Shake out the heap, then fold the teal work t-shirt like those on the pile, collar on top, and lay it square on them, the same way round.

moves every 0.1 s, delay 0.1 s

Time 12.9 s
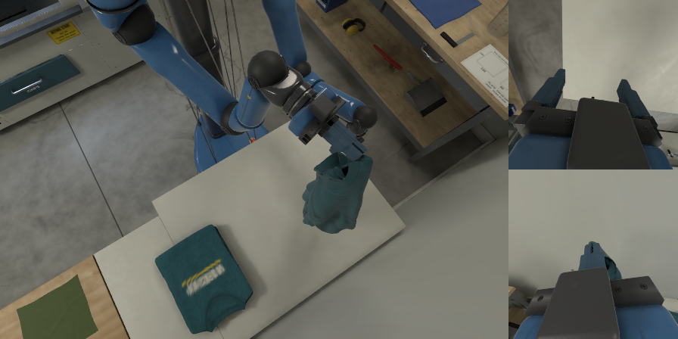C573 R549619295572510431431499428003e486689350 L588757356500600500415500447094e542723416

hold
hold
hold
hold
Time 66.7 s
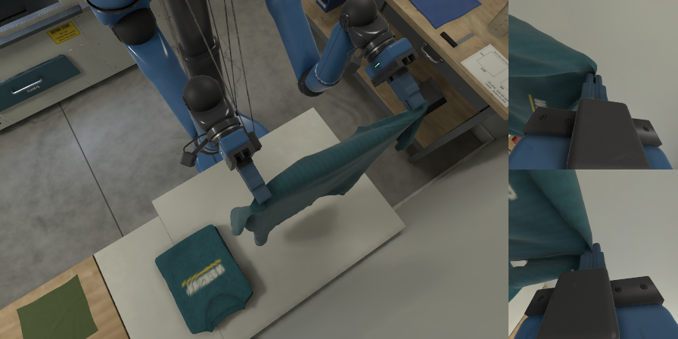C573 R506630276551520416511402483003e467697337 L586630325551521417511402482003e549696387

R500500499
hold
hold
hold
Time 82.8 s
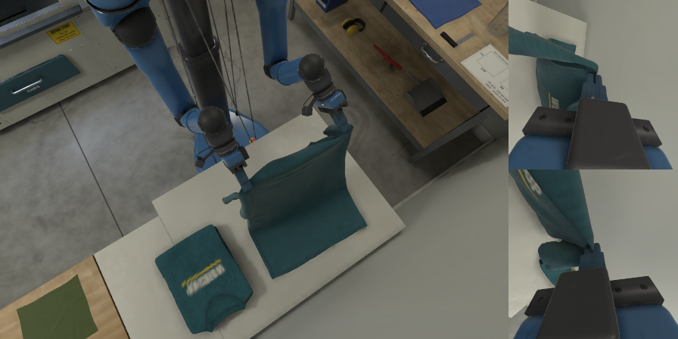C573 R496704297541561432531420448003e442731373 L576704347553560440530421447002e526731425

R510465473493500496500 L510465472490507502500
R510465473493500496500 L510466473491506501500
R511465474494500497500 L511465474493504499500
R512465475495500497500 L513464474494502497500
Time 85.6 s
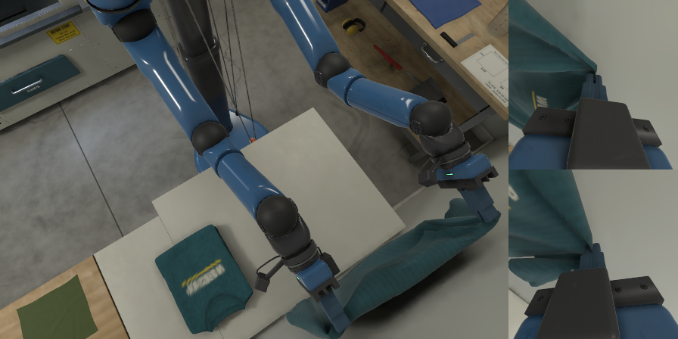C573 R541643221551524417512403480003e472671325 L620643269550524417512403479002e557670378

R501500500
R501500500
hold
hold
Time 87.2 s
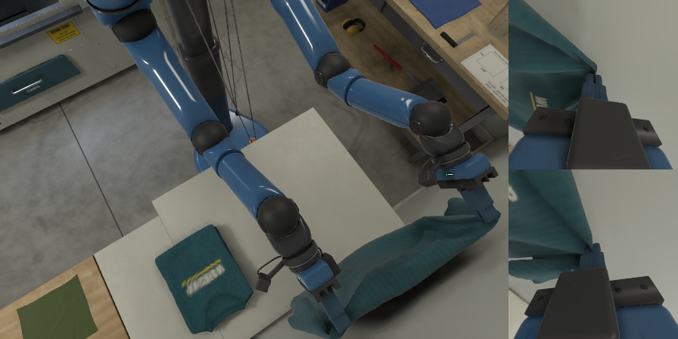C573 R541644220551524417512403480003e472671325 L620644269550524417512403479002e557670378

hold
hold
hold
hold
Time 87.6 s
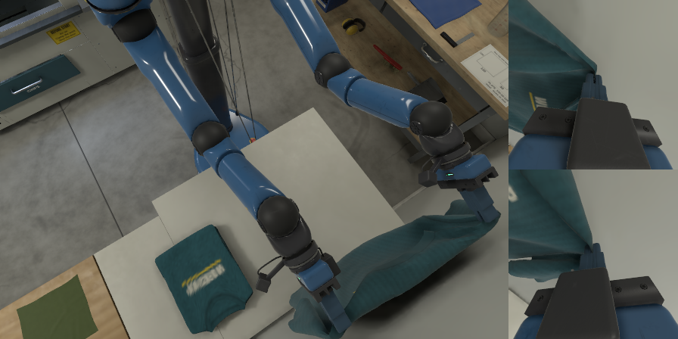C573 R541644220551524417512403480003e472671325 L620644269550524417512403479002e557670378

hold
hold
hold
hold
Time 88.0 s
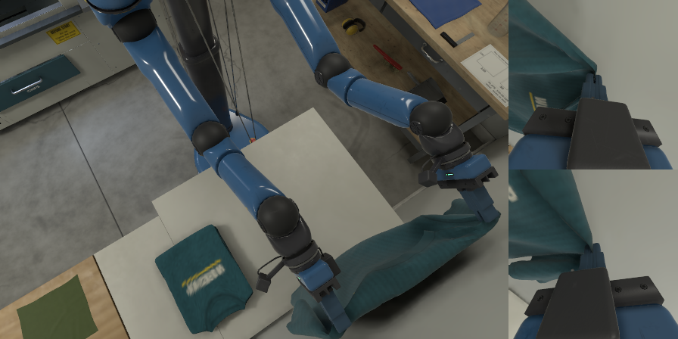C573 R541644220551524417512403480003e472671325 L620644269550524417512403479002e557670378

hold
hold
hold
hold
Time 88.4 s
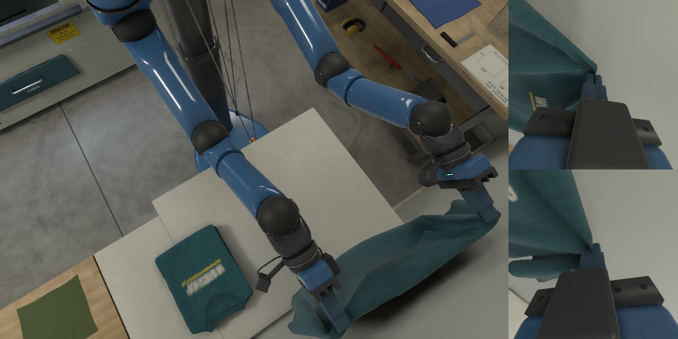C573 R541644220551524417512403480003e472671325 L620644269550524417512403479002e557670378

hold
hold
hold
hold
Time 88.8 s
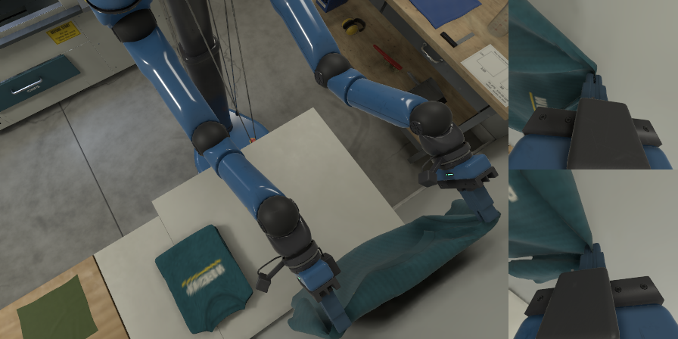C573 R541644220551524417512403480003e472671325 L620644269550524417512403479002e557670378

hold
hold
hold
hold
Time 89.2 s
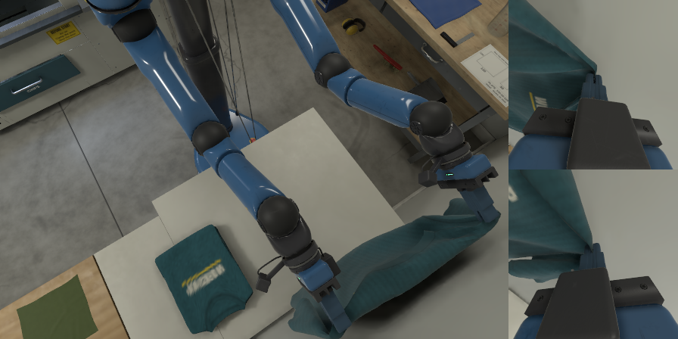C573 R541644220551524417512403480003e472671325 L620644269550524417512403479002e557670378

hold
hold
hold
hold
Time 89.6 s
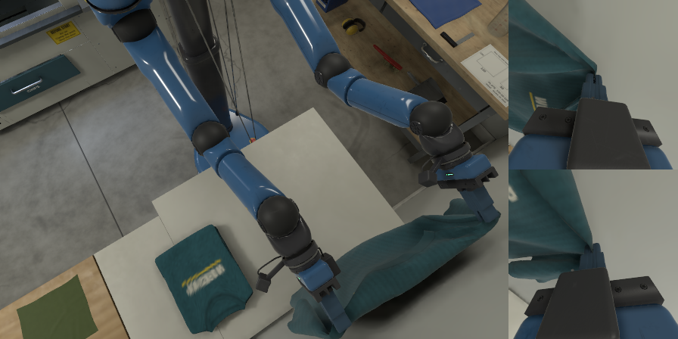C573 R541644220551524417512403480003e472671325 L620644269550524417512403479002e557670378

hold
hold
hold
hold
hold
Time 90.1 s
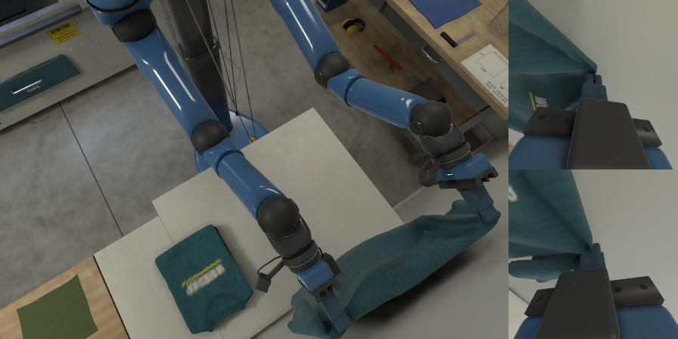C573 R541644220551524417512403480003e472671325 L620644269550524417512403479002e557670378

hold
hold
hold
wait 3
R500506500 L500507499
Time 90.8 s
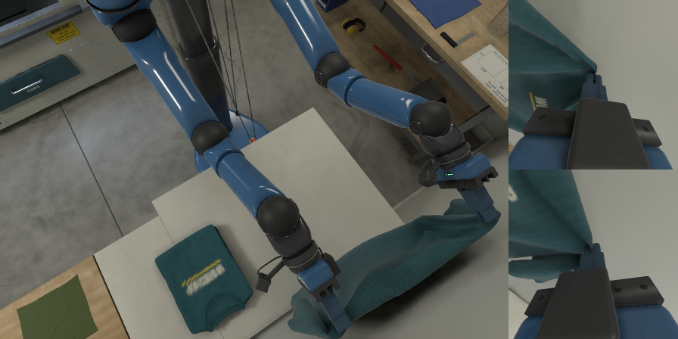C573 R541644220551524417512403480003e472671325 L620644269550524417512403479002e557670378

R500514500 L500515499
R497523504502500501500 L498522504502500501500
R494526510504500503500 L494525511504500503500
R488524519504500503500 L488524520504500503500
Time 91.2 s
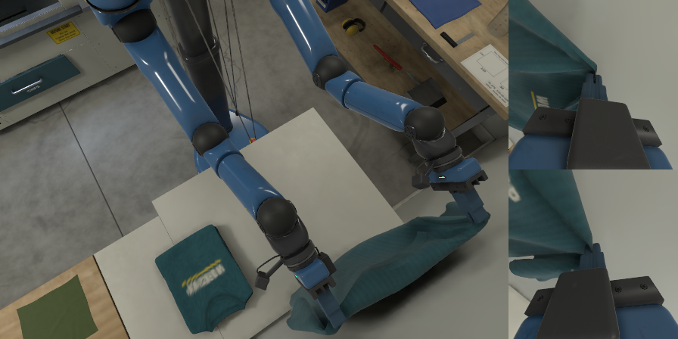C573 R540653222550528418515404476003e471677327 L619653271550528418515404476002e556676379

R483518527504500502500 L483519527503500502500
R482517531504500502500 L481517530503500502500
R482517531503500502500 L481517531503500502500
R482519529503500502500 L482519530504500502500
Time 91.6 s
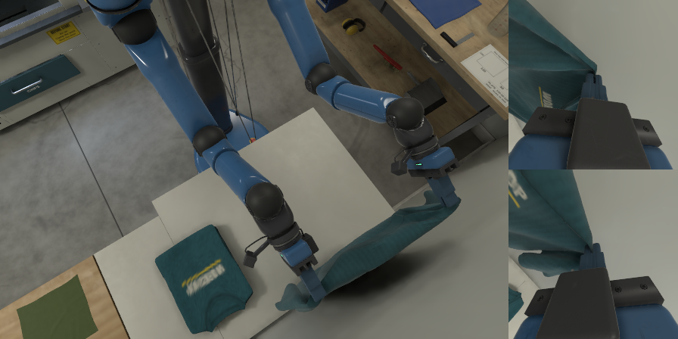C573 R533662235549534420518406471003e467692333 L612662283549534419518406471002e552691385

R483520528504500502500 L483520528504500502500
R484521528504500502500 L483520527504500502500
R484521528504500503500 L483521527504500503500
R483521528504500503500 L483521528504500503500
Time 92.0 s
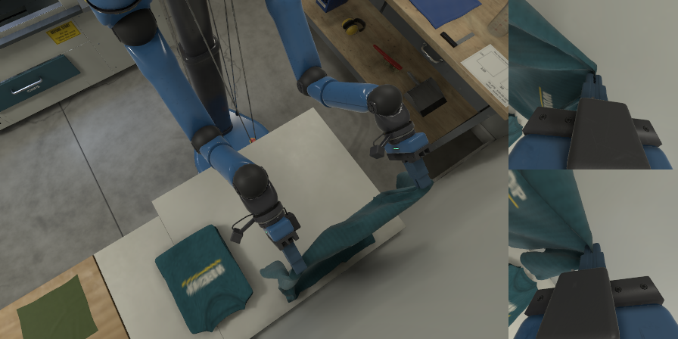C573 R526670245548539421520408467003e464701338 L605670294548539421520408466002e549700390

R483521528504500502500 L483521528504500502500
R483521528504500502500 L483521527504500502500
R483522527505500503500 L483522527505500503500
R483523526505500503500 L483522527505500503500
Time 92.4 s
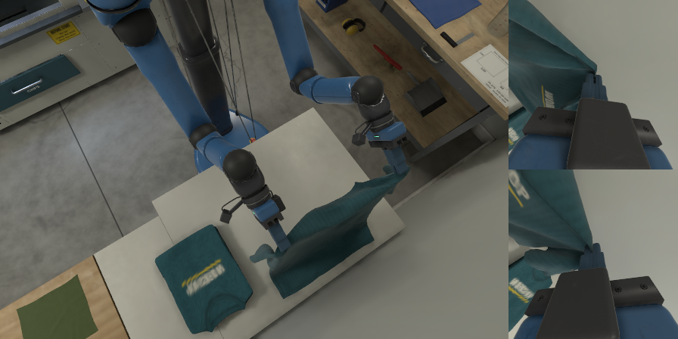C573 R518681259547546424524411461003e458713347 L597681308546546424524411460002e543712400

R484523526504500503500 L483523526504500503500
R484523527504501503500 L484523526504500503500
R484523527505501503500 L484523527505500502500
R484523527505500503500 L484523527505500502500
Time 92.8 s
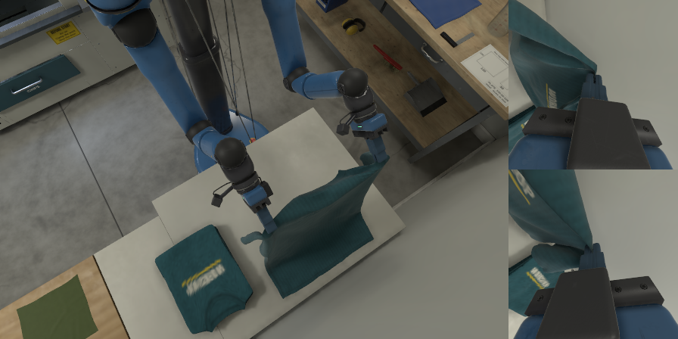C573 R511690269544552427527414456003e454719353 L591690318544552427527415456002e540718406

R484524526505500503500 L483524526505500503500
R484524526505500503500 L484524525505500503500
R484524526505500503500 L484524525505500503500
R485525525505500503500 L484525526505500503500
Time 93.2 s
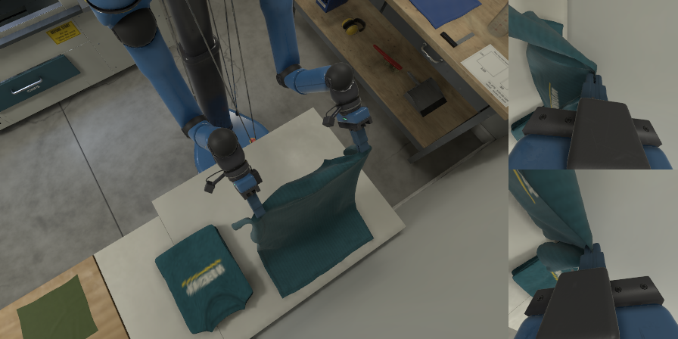C573 R504701281542559431530419450003e448726362 L583700330542559431530419450002e534725415

R485525525504500503500 L485525526504500503500
R484525525504500503500 L485525525505500503500
R484525525505500503500 L485525525505500503500
R485525525505500503500 L485525525505500503500
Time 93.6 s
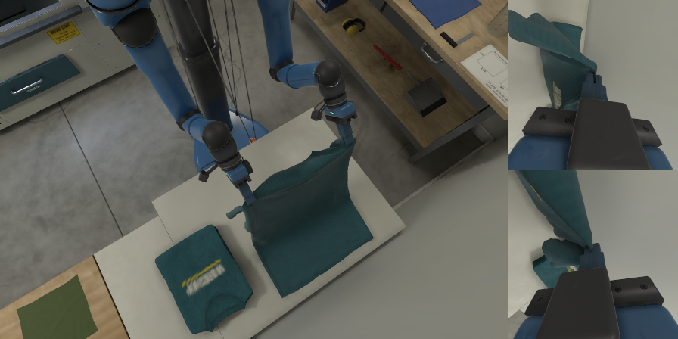C573 R496713294539566435534425444003e439732375 L576713343539566436534425444002e527732429

R485525525505500503500 L485525525505499503500
R485526525505500503500 L485526524505500503500
R485527524505500503500 L485526524505500503500
R486526524505500502500 L486526525505500503500
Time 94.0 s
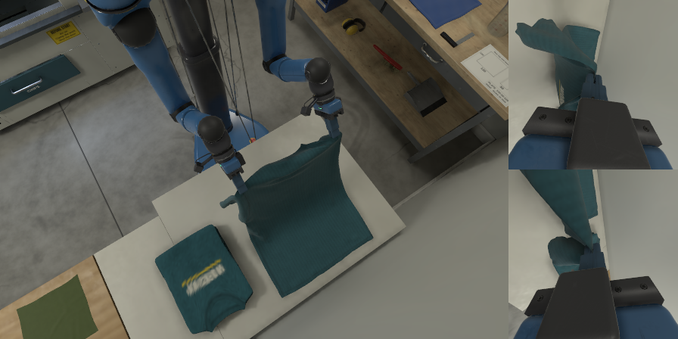C573 R490725305536572440537430439003e431736386 L569725353536572441538431438002e520736441

R486526524505500502500 L486527524504500502500
R485527524504500503500 L486527524504500502500
R485527524504500503500 L485527524504500502500
R486527523504500502500 L485527523504500502500
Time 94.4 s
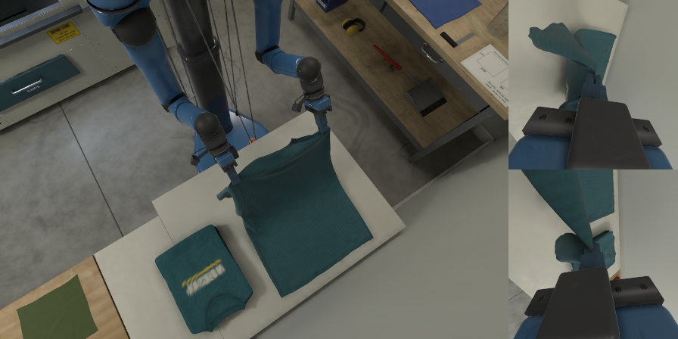C573 R484736314533576445540435435003e424737395 L563735363534576445539435435002e514737451

R486528523503500502500 L486527523504500502500
R486528523503500502500 L486528523503500502500
R487526521504500502500 L487526521503500502500
R492516513 L492516513502500502500
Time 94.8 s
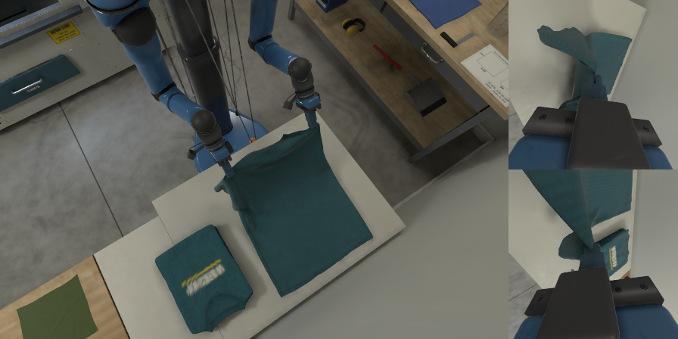C573 R478748324531580449541440431003e413736407 L557748373531580449541440431002e507736466

hold
hold
hold
hold
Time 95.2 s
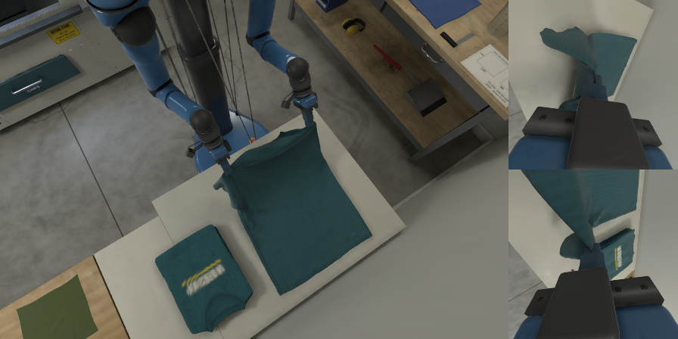C573 R477751326531581450542441431003e410735410 L556751375530581450542441431002e505735470

hold
L500499500
hold
hold
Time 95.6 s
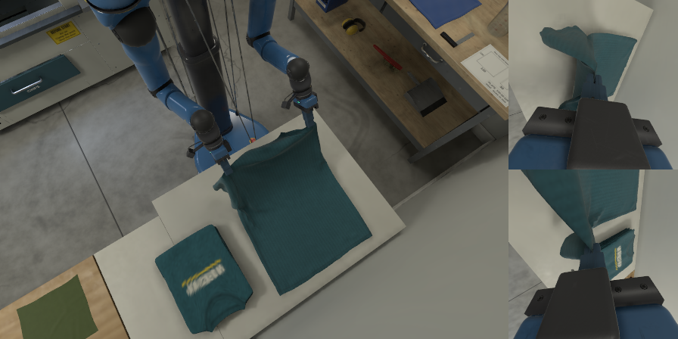C573 R477751326531581450542441431003e410735410 L556750375530581450542441431002e505735469

hold
hold
hold
hold
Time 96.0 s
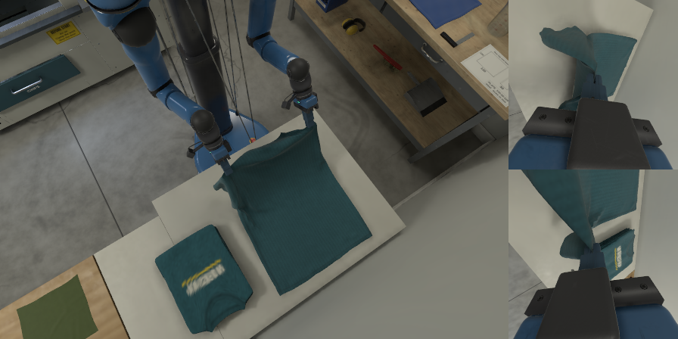C573 R477751326531581450542441431003e410735410 L556751375530581450542441431002e505735469

hold
hold
R499507501 L499506502501500500500
R497515503501500501500 L498514503
R496523506502500502500 L496523505502500501500
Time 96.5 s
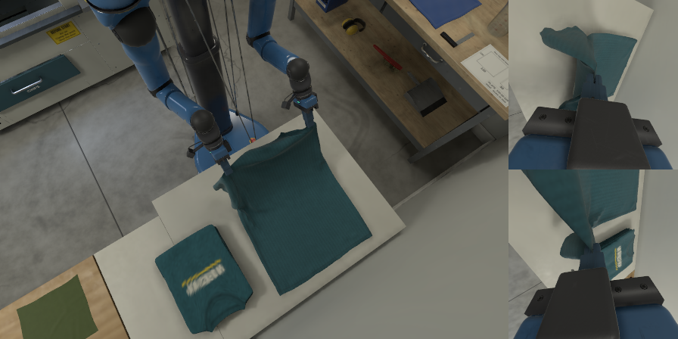C573 R477753326530581450542442431003e409735411 L556752375530581450542442430002e504735471

R497528509503500502500 L493529507503500502500
R500528512503500502500 L488528505503500502500
R503525513503500501500 L483525502503500502500
R506521514503500501500 L478521497
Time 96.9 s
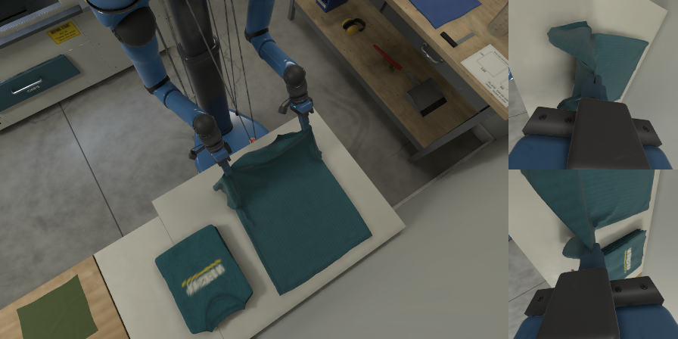C573 R476765331528584453544446428003e405734413 L552764377528584454543446428002e504734476

R509517516 L474517493502500501500
R509516517502499501500 L473516493502500502500
R509517516502500501500 L474517494502500502500
R506521515503500502500 L477521501503500502500
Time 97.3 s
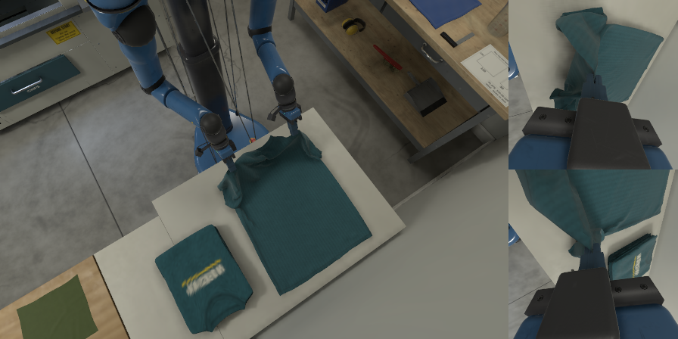C573 R480773337527586456545448427003e402733412 L541773375527586456545449427002e508734478

R502525515504500502500 L482525507503500502500
R497527515504500502500 L487527510503500502500
R494527515503500502500 L490527511503500503500
R493522512503500501500 L492522510503500502500
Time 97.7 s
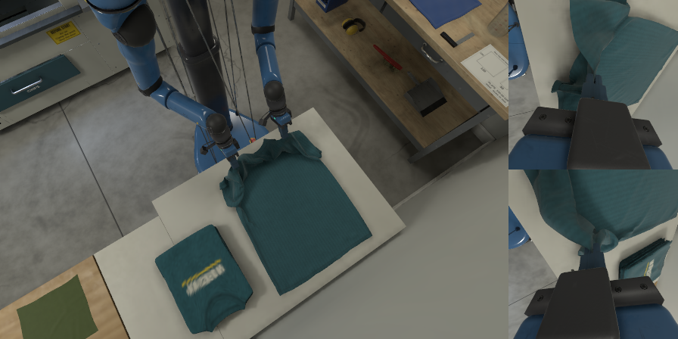C573 R480784344524589460546454424003e399733411 L533784377525588460546453424002e510733480

R494516507502500501500 L495516507502500501500
R496508503 L498508503501501501500
R499502501 L500502501
L500500500
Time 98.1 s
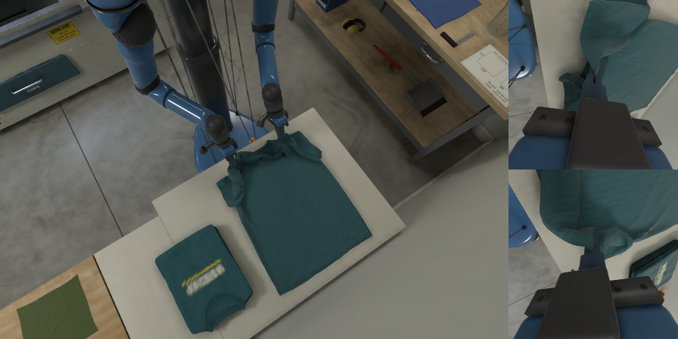C573 R478790347523590462546456423003e398732412 L531790380523590462546456423002e510733481

hold
hold
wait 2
R497502501 L501502504
R494505503 L503505509
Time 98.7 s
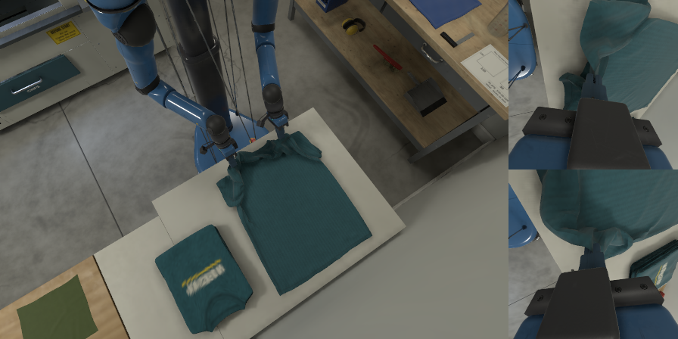C573 R478790347523590462546456423003e397732412 L531790380523590462546456423002e510732482

R489508505500500499500 L504508514499500499500
R486510507499500499500 L504510518
R485512508498500499500 L504511520499500499500
R485512507 L505512519
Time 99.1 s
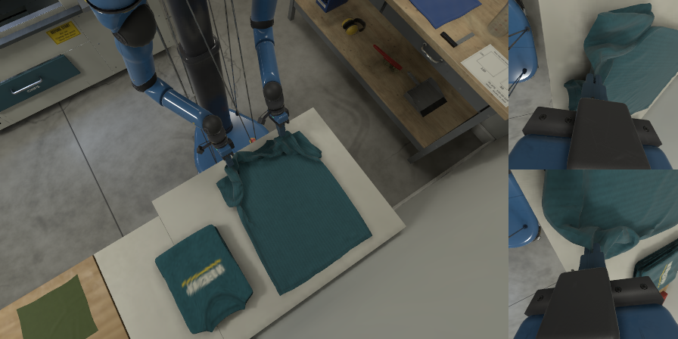C573 R473794349524589461546454424003e392730416 L533794387523589461546455424002e508730489

R485511506499500499500 L505512518499499499500
R485511506 L505511518498499499500
R485512507499500500500 L505511519
R484512507498500499500 L505512519499500499500
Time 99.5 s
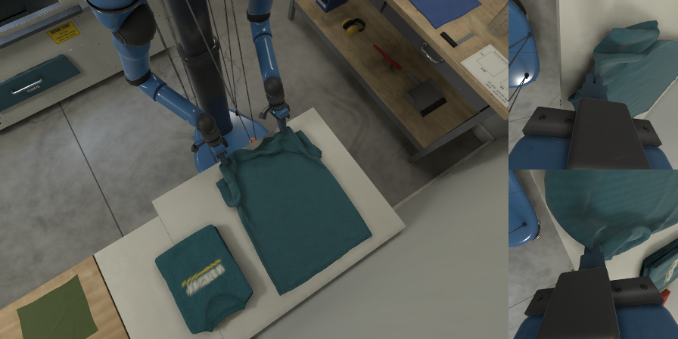C573 R467799352525588460545453424003e389728419 L535798394525588460546453425002e505727493

R484512506 L504512519499500499500
R484511506499500499500 L504511518499500499500
R487509505499500500500 L504509515499500499500
R491506503499500500500 L502506511499500500500
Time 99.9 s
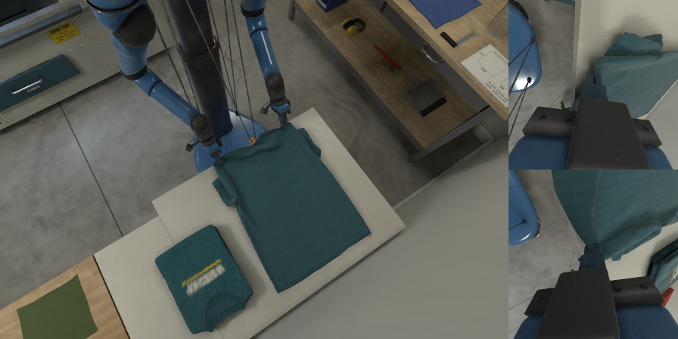C573 R459805355526587458545450426003e385724425 L537804403526587458545451426002e497724498

R495503502 L501503505
hold
R500500500
hold
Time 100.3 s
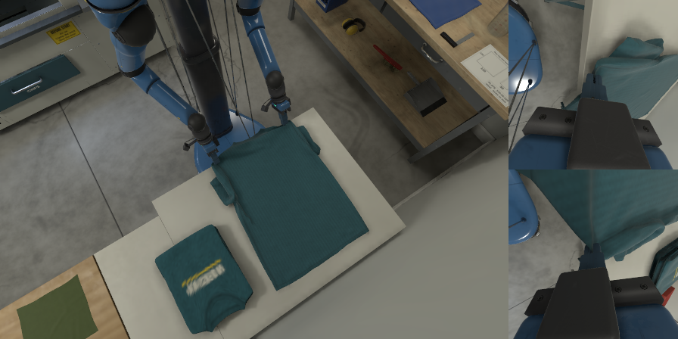C573 R458806356526587457545450426003e384724426 L538805405526587457545450426002e495723498

hold
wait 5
R500500500500500500532 L500500500500500500532
hold
hold
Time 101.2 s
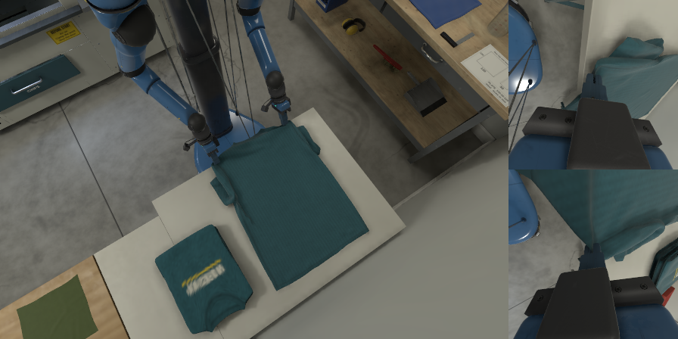C573 R458806355526587457545450426003e384724426 L538805405526587457545450426002e495723498

hold
hold
hold
hold
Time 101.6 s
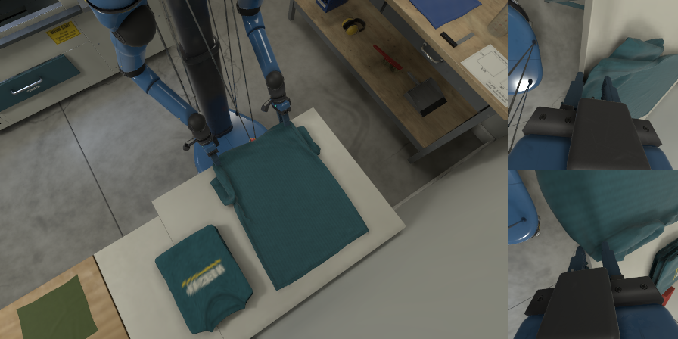C573 R458806355526587457545450426035e384724426 L538805405526587457545450426034e495723498

hold
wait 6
R498491505501500500508 L497492504501500500508
R495483509 L494483508
R494477509503502501500 L495476510503503501500
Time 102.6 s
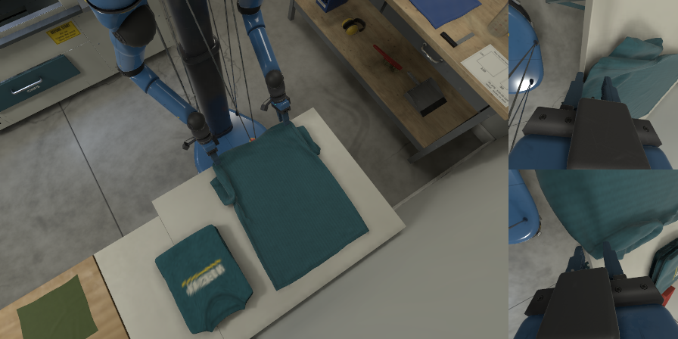C573 R457802357526587458545451425035e382722426 L537802407526587458545451425034e496722501

R495474506505506501500 L497474508505506501500
R496479501507510500500 L501479504506510500500
R498486496508513499500 L505486500508513499500
R500488491508514499500 L508489497508514499500
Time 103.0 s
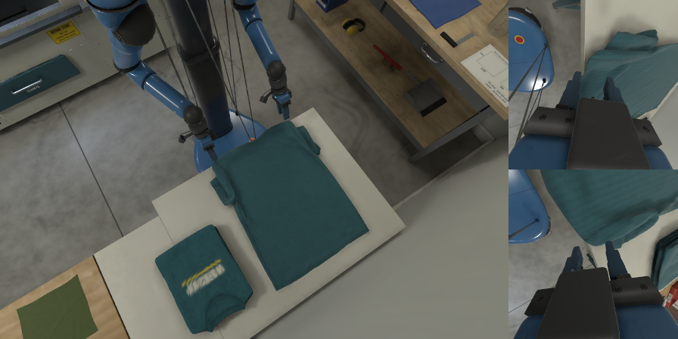C573 R455793358520591464533458415043e382722429 L537793409520591464534459415042e490721500

R500488489508514499500 L510489495508514499500
R500489488507514499500 L511489495508514498500
R499490487507514499500 L512489495508515498500
R498491486508515498500 L513491494508514499500
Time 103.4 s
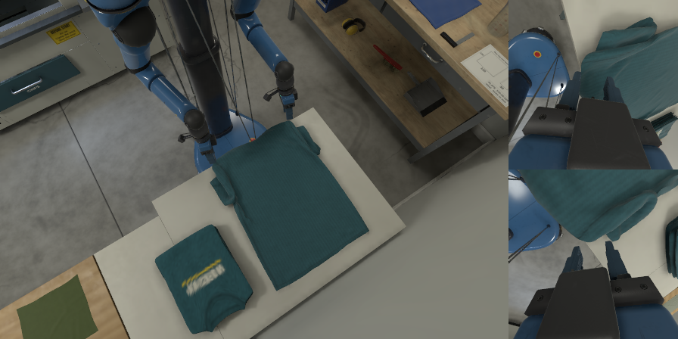C573 R455789354516594469516467407043e389724429 L541788407516594470515467407042e489724493

R499492485508515498500 L514492493508514499500
R500494485508514499500 L514494493508514499500
R500496485508514499500 L513496493507514499500
R500497486507515499500 L512498493507515499500
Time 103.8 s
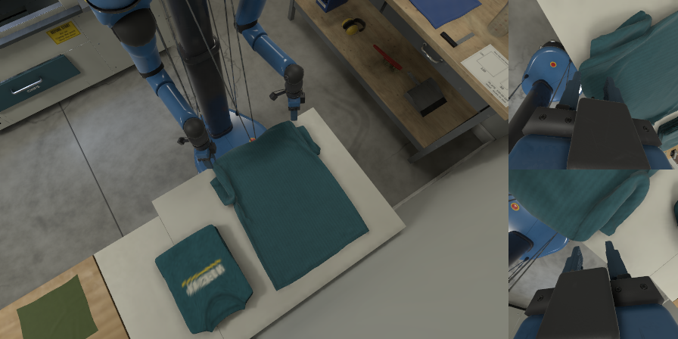C573 R454785346512597479491481402043e403730425 L547785404511597479491480402042e493731480

R500499487506515500500 L511499494506515499500
R500501487505515500500 L511500494505515499500
R500501486504516501500 L512501493504516500500
R500502486504516501500 L512502492504516501500
